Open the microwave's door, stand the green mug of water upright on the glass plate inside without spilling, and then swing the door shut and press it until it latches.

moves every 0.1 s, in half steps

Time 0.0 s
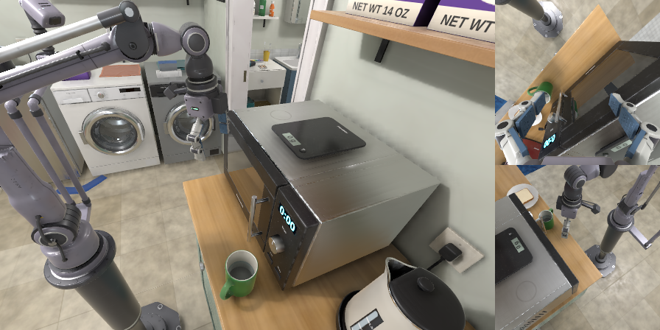C539 R484581369512599504539492592106

R500500500500500500460
R500500498500504500460
R501500494502510498460
R502502487504522497460
R503502481505534495500
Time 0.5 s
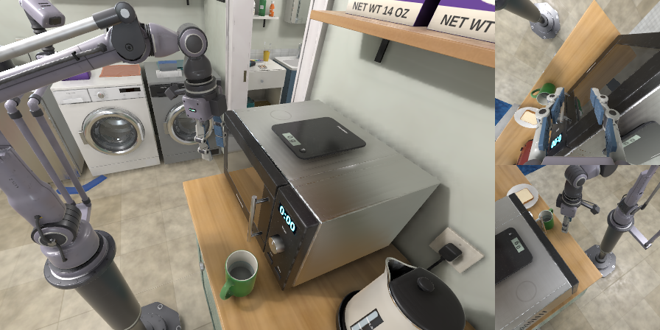C539 R484581367514599504550489586049

R505504475507548493500
R506506468509558492500
R506506466511564492500
R508506468513566492500
R511508470515566491500
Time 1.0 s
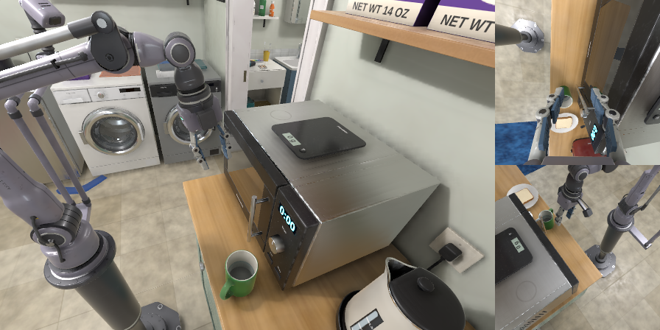C539 R486583359523597504587477545050

R511510470517564491500
R509512474516564489500
R512512475519564490500
R512514475521564490500
R512516475521564490500
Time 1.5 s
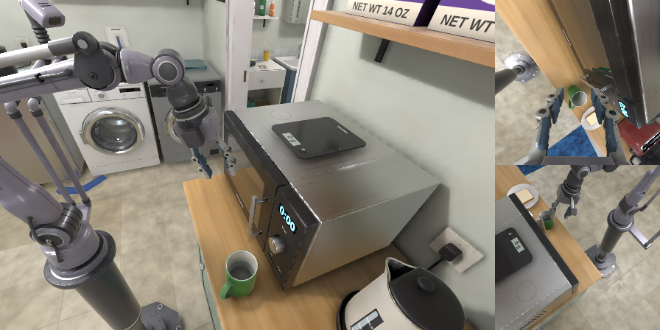C539 R490586352535594503593466484050

R512516479522562490500
R514516479524562489500
R515518481526562489500
R515520483527562491500
R515520483529560491500
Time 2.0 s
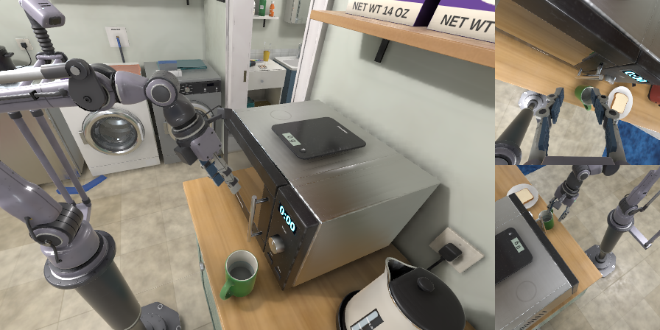C539 R493591347544590502567469433050

R517522485530560488500
R518524488530558488500
R518524488533558490500
R517522491531552490500
R515520493527544491500
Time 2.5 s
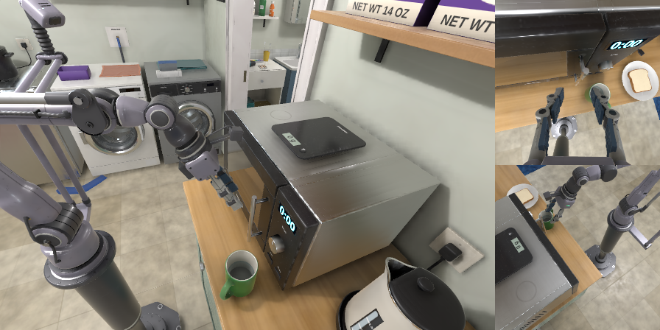C539 R499598343554584501516491402050

R511516496521532494500
R507510497513522495500
R504504497506512499500
R500502500502504500500
hold
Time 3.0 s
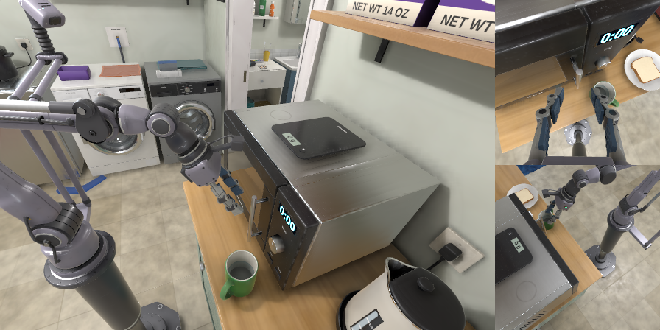C539 R500600343557582501501500400050

hold
hold
R506508499
R512518500
R520530498
R528542499
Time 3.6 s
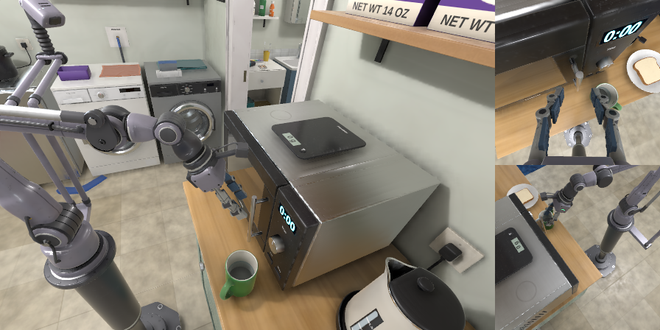C539 R503603343557582501502500400050

R532546498
R530546498
R522536498
R514522499
R508510499
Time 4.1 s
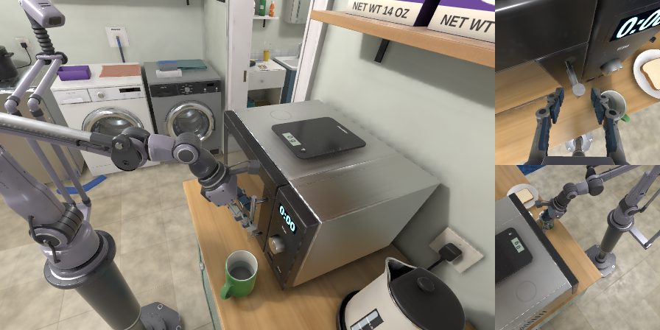C539 R510614342557582501502500400050

hold
R500500500
R500500500500500500460
R500500500500500500460
R500500500500500500460
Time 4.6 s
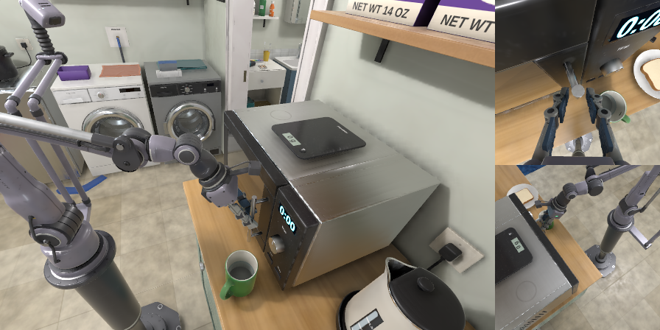C539 R510614342557583501502500400020

R500500500500500500468
hold
hold
R498500500
R491500498500502500500
R481500495500506500500
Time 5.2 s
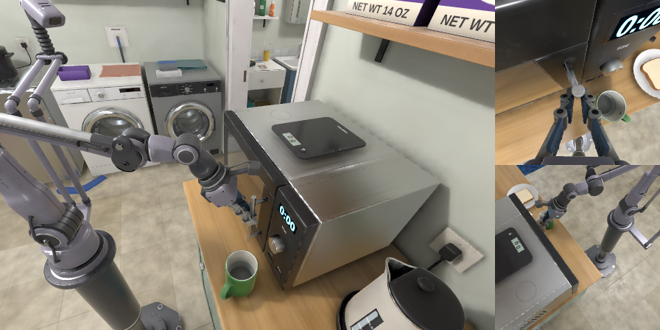C539 R510614342557582501501500400011

R464500492500510502500
R449500489501514504500
R439500489500516502500
R427500491500518502500
R413500494501522504500
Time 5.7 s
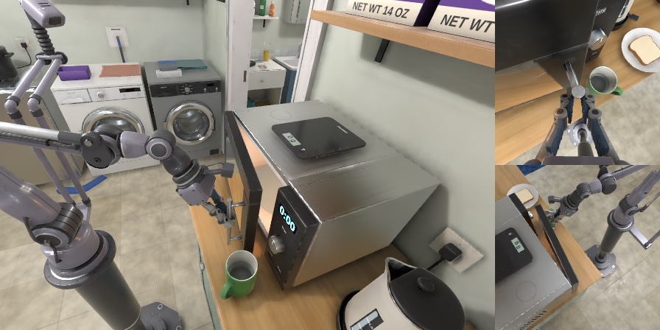C539 R496614339555583492487500401011

R402500498501526506500
R395500505503526506500
R394500512503526506500
R396500519503526506500
R397500527503526507500
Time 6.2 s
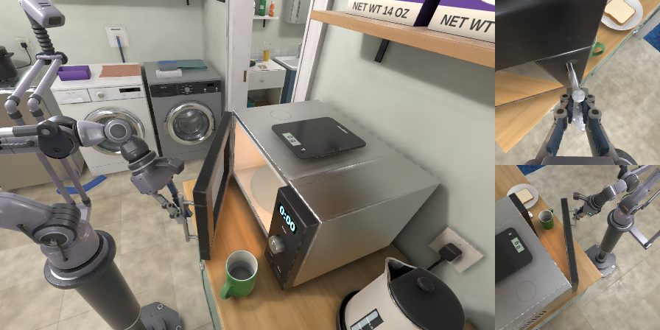C539 R468614341548585479461499408011

R399500535505524507500
R400500541508522509500
R403500549508522509500
R406500554508524509500
R409500560508526509500
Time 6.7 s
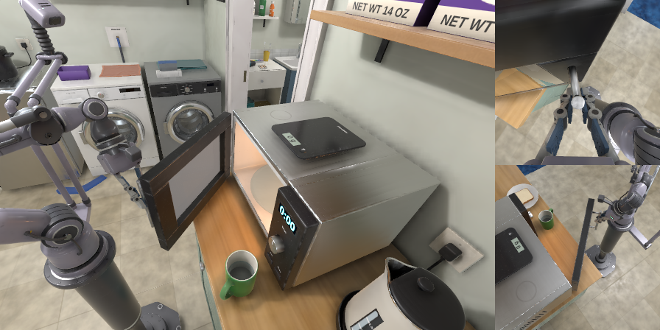C539 R439614352536589472439500421011

R412500565508530509500
R419500568508532509500
R425502569508534509500
R436502569507536507500
R443502566507538507500
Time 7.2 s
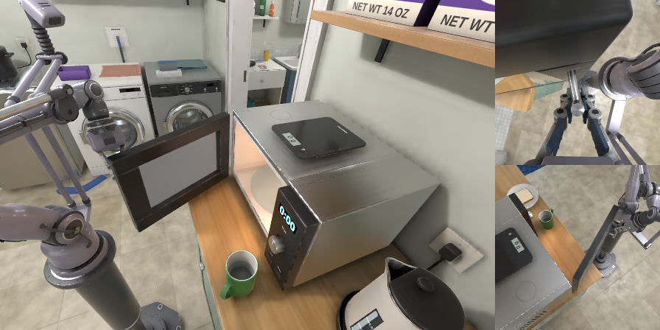C539 R421614368524592468419500441011

R449502564507538507500
R455502563507538505500
R460502560507540505500
R464502560507540503500
R468502557507538503500
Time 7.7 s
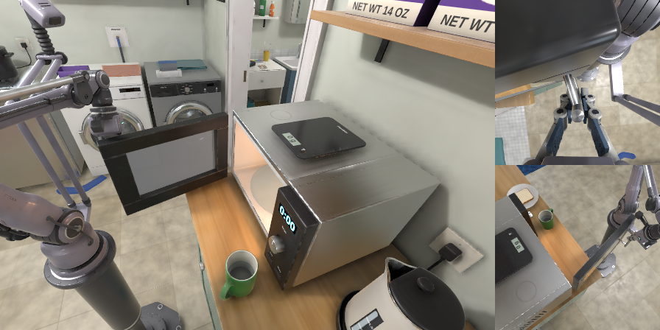C539 R409614384510594467404501472012

R473502552505534503500
R481502538505526503500
R486502525502518502500
hold
hold
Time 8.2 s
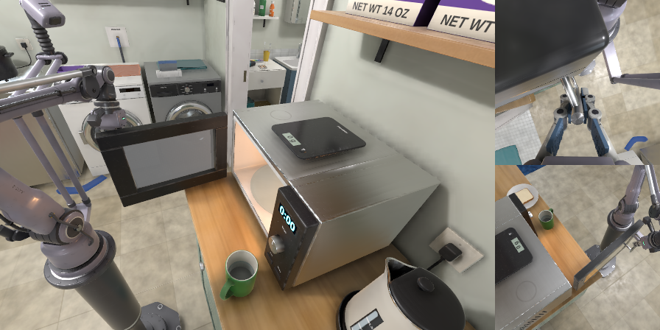C539 R405614393503595469400500492011

R498500500500502502500
hold
R498500500500502502525
hold
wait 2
R498500502500500500508
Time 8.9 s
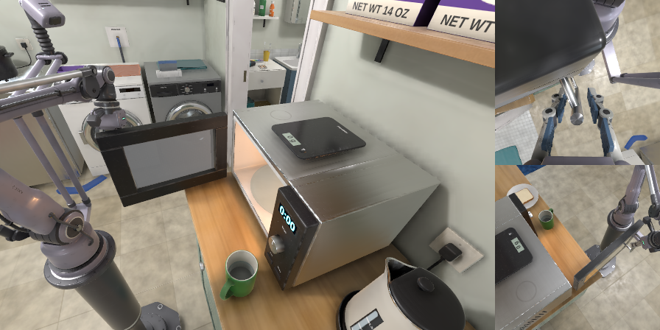C539 R405614393502595469400500492037

R499490504
R499478506
R502456512
R503434516
R510414519498498500500
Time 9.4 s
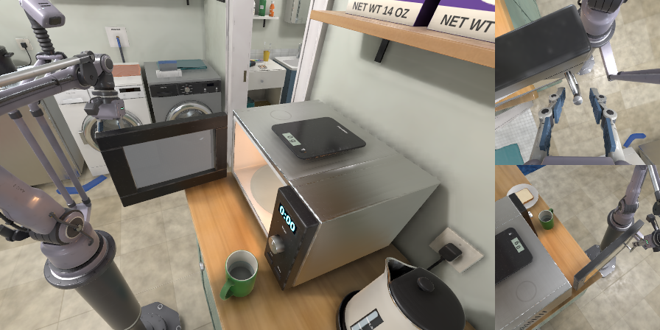C539 R405605395502595469400500492044

R515400517496494499500
R528398509494492499500
R541400501492490499500
R559412489492488499500
R575426476491488498500
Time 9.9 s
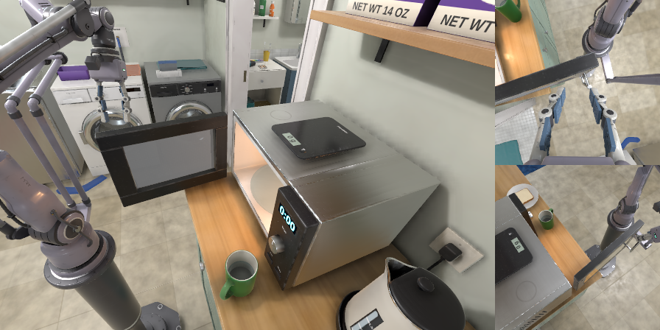C539 R414578396505593464401500485044

R587446465491490498500
R596464458491490498500
R601482451493490497500
R600494449495490497500
R600500447495492497500
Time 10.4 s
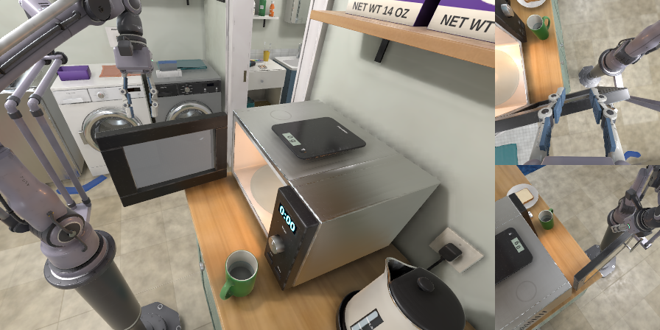C539 R439569385510591459403500476044

R600506447493492497500
R600514445491492498500
R595522444491492496500
R591532442489492494500
R587542441487492494540
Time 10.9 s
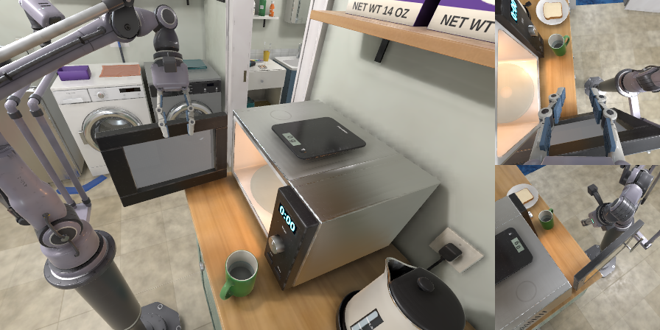C539 R465574371514587454405500470044

R578554441484492493540
R571564442480492493540
R563576444478494492540
R553584447478494490525
R543588449478494490500
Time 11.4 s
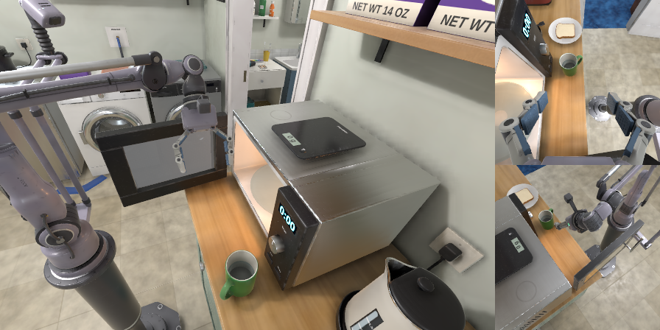C539 R483592356522577440406500465106

R538592450476494490500
R534596451476494490500
R532596453476494490500
R532594455476496490500
R531590458478496490500
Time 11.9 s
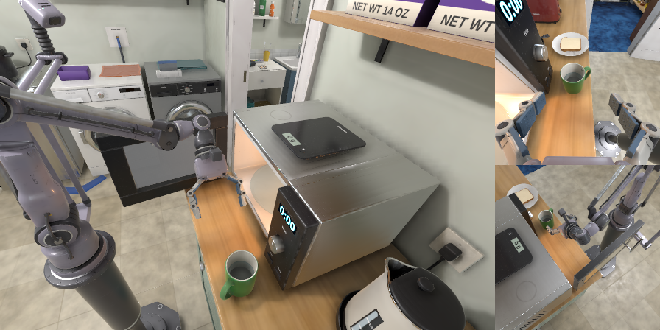C539 R493617343532559426408500460106

R526578463482496491500
R518564468484496493500
R512544479489498496500
R508526488493500497500
R503512495
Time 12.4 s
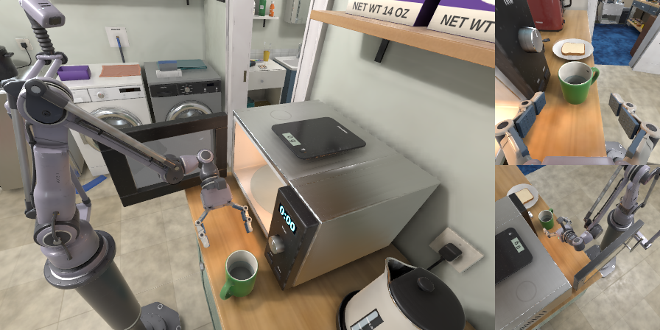C539 R498632336537547420409500458106

hold
R500500500
hold
R502500498
R504504491
R509510482
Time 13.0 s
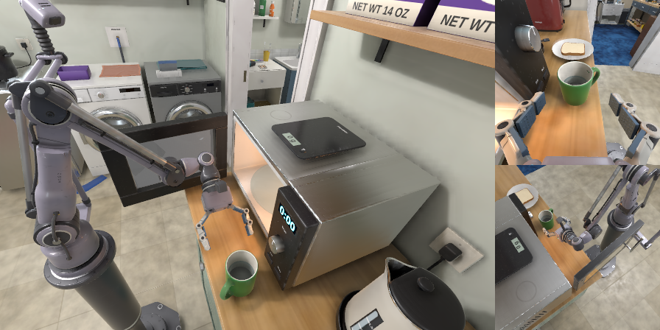C539 R499633335537547420409500458106

R516520466
R522526455
R525528451500502500500
R523528451
R517522462
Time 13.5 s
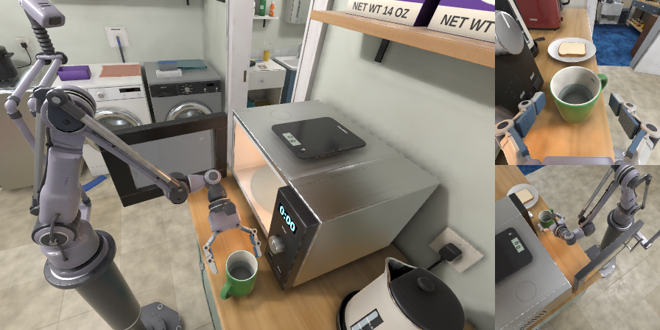C539 R504640323536547419409500459106

R512514475
R506506489
R501502496
hold
R500500500500502500460
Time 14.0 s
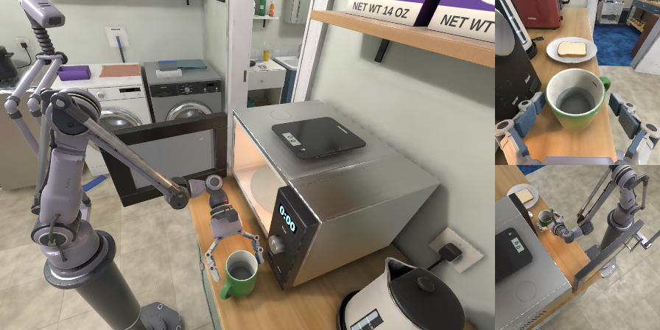C539 R506642320536547419409500459106

R500500500500502500460
R500500500500500500460
R500500500500500500460
R500500500500500500490
R500500500502500500490
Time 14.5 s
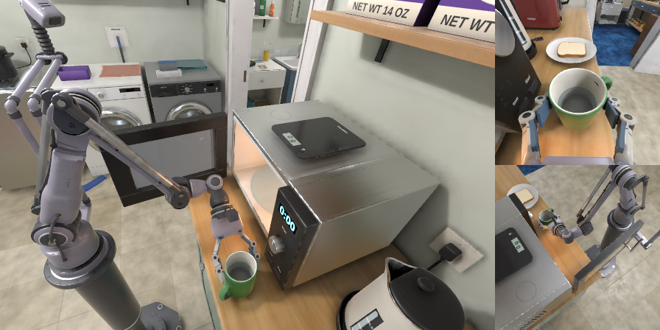C539 R506642320535547419408500460078

R498496500502498500490
R496490503
R493478505500494500500
R489464508498490500500
R483450515498484500500
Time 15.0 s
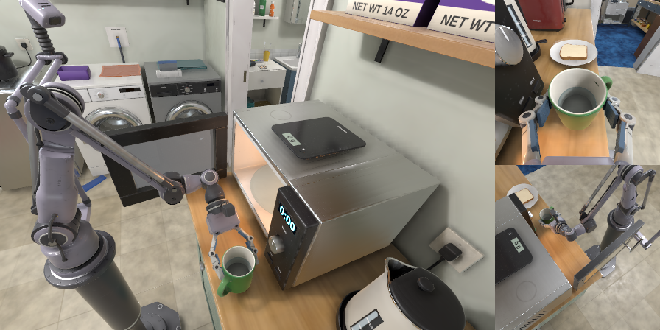C539 R504636321540547422411500454077

R480444524500476498500
R477450531500468498500
R480464534498464500500
R484478535498462500500
R486490535500462498500
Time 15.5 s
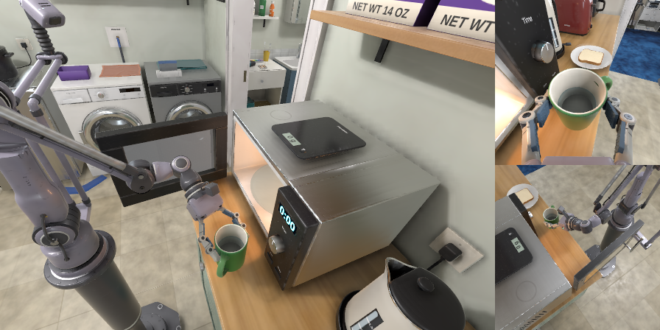C539 R499626329560547436427500432077

R487494537500464498500
R487496537498464500500
R487496537500462500500
R487496537500462500500
R485498537500464500500
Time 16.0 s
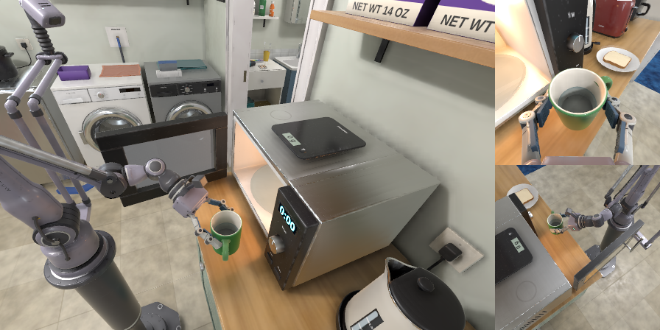C539 R495626340580547463458500409077

R485496537500464500500
R487496537500462498500
R487496537500462498500
R485496537500464500500
R485496537500464500500
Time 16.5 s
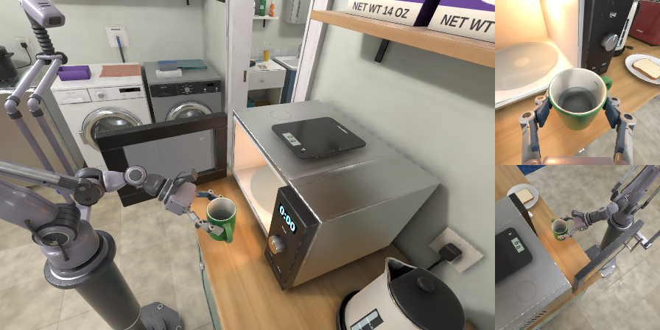C539 R491625349588547490489500401077

R486498535500464500500
R487498531500466500500
R488496525500474498500
R493496516498484498500
R496498509498490500500
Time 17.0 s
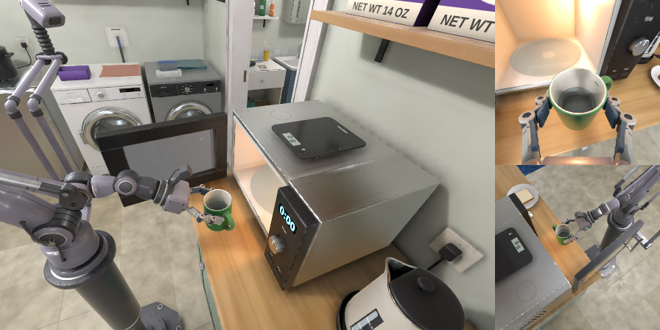C539 R488625357587547513515500401077

R499498504500496500500
hold
R500498500
hold
R502498502
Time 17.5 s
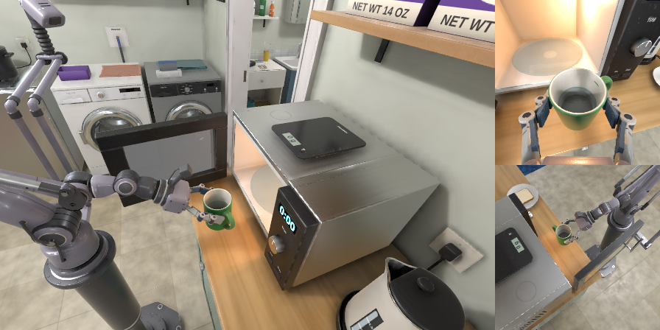C539 R488625357587547515517500401077

R507498505500498500500
R519498513500496500500
R530500521500496498500
R540500529500494498500
R552498537500490500500
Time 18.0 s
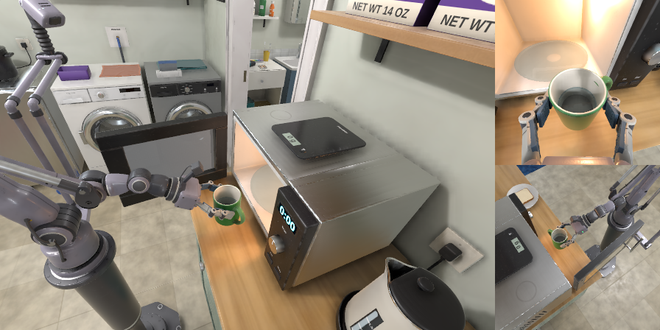C539 R494625362587547518520500402077

R559498542500488502500
R563498545500490500500
R566498547500490500500
R566498547500488500500
R564498547500488500500
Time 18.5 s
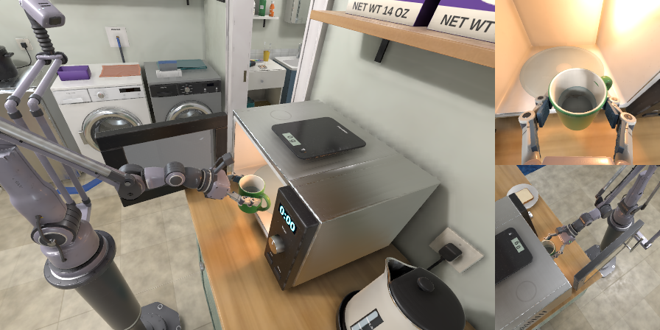C539 R513625375584547528531500405077

R563498545500488500500
R564498547500488500500
R566498547500488498500
R566498547500490498500
R565498545500490500500
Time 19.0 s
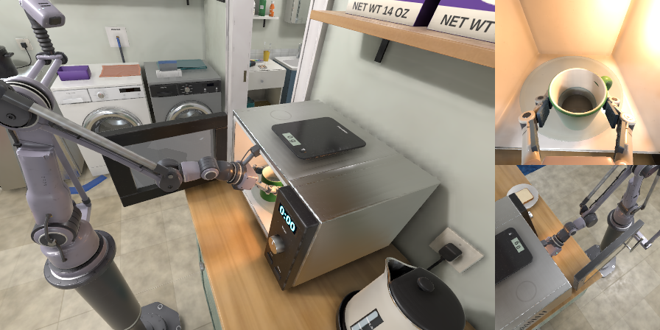C539 R530625387581547535540500409077

R559500542500490500500
R554500537500490500500
R542502531500492500500
R530506521
R517510513502498500500
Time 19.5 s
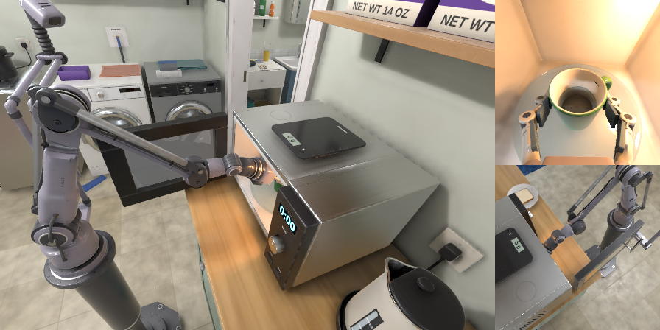C539 R543626397578548541547500412077

R507512505
R502510500500498498500
R500508500
R500504500500500500500
hold
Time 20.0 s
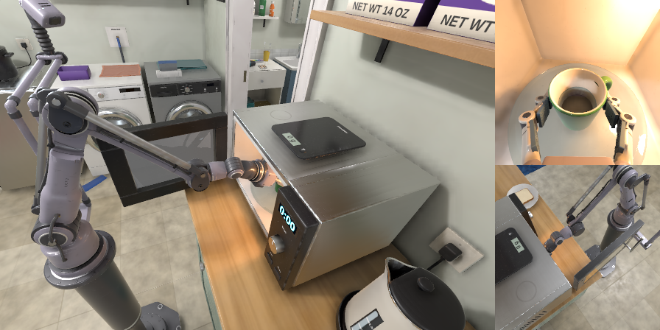C539 R544629397578547542548500412078

R498502498
hold
hold
R498502500500500502528
hold
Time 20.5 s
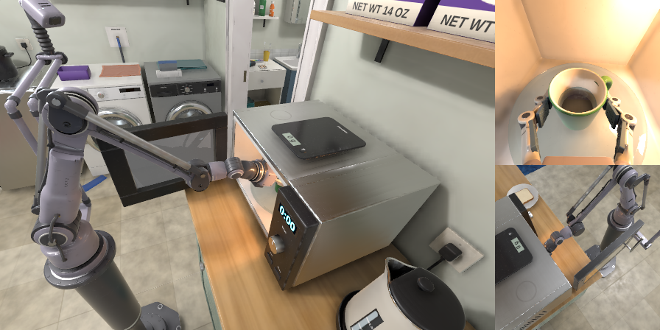C539 R544629397577547543548500412084

hold
hold
hold
hold
R495500497
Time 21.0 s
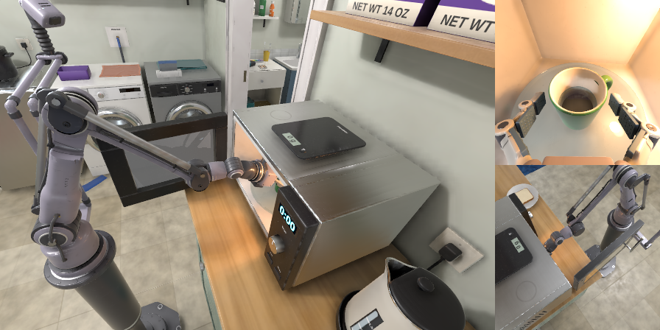C539 R544629397577547543548500412106

R488500492
R473498485
R455496476
R439494467
R430492462
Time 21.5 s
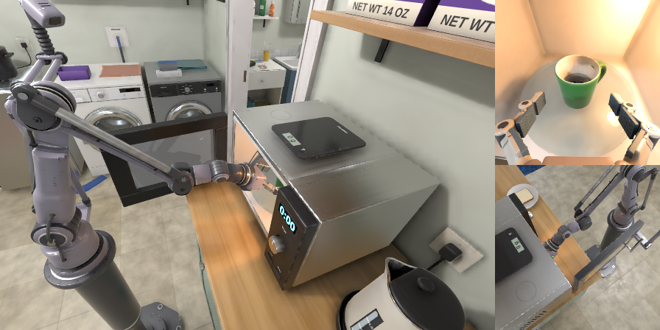C539 R534628392577547543548500412106

R421492460
R414490455
R410484456498504502500
R409474460496506503500
R413462467497510505460
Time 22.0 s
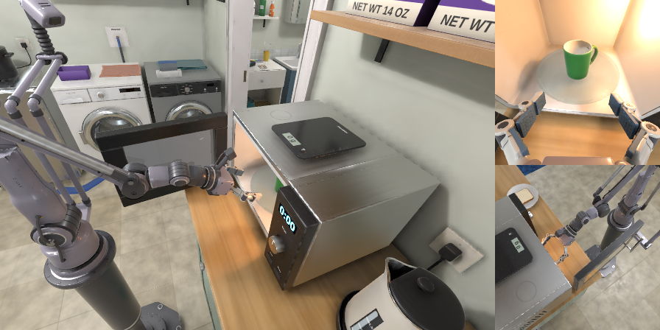C539 R509623379578549539545499411106

R416450477498512509460
R422442486496516511460
R428432493496518513460
R432424496496520513460
R433420498496522513460
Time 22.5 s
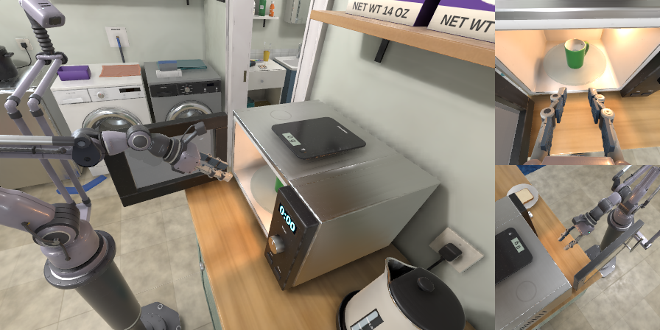C539 R490607376577558526532500405040

R433420500497522515460
R433420500497522515500
R431422503497524515500
R428424507499528514500
R427430510499532516500
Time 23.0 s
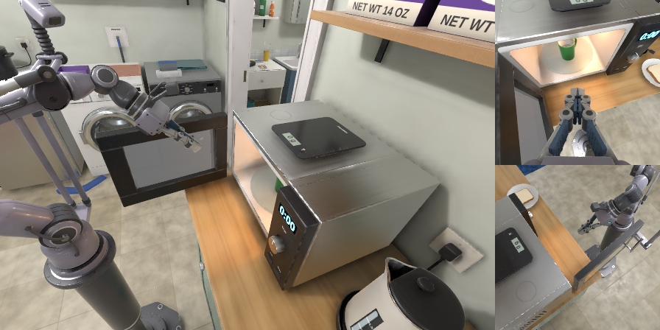C539 R468585376571570505507500400000

R429440513499534516500
R434450518501534514500
R437460522501534514500
R440468525503534514500
R442474527503534514500
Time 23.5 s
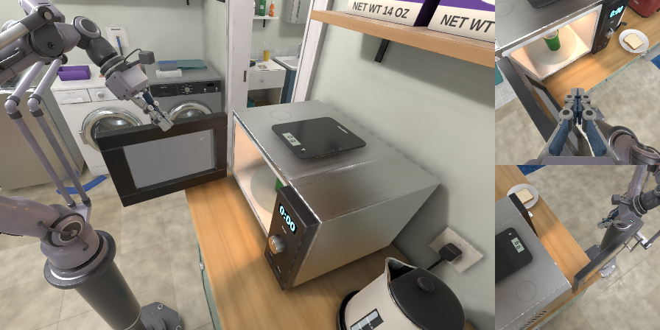C539 R452574379562578487479500402000

R444480529502534512500
R445486531504536511500
R447490530504536511500
R449492532504536511500
R449492532506536509500
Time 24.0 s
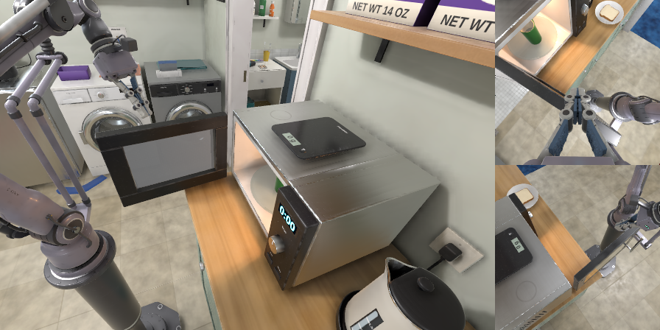C539 R437569387545584471445500416000

R449492530506536509500
R449496530506534509500
R451500530508534509500
R452508527507536507500
R454522525507536507500
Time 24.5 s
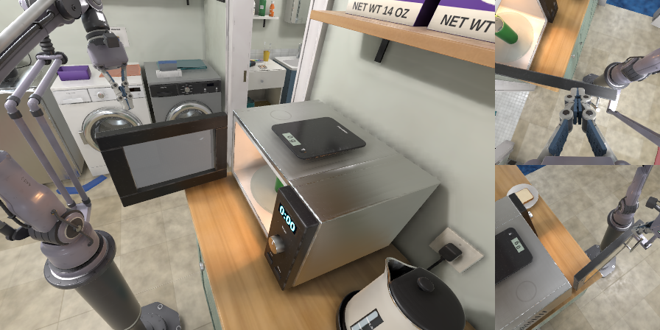C539 R423570395529589464421500439000

R457542520507534507500
R462564515509532506500
R471574507507526505500
R484572501505518503500
R492560499502512502500
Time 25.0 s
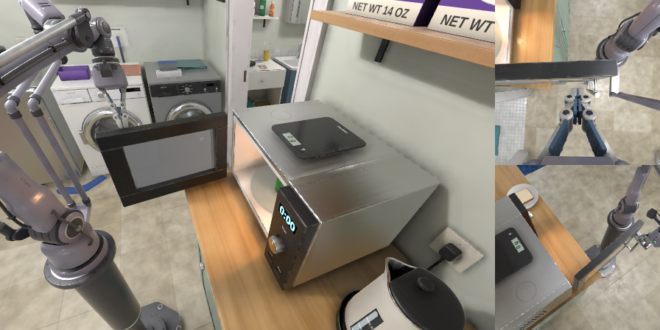C539 R415587397516592463409500459000

R496540499502508502500
R498522498
hold
R500502500
hold
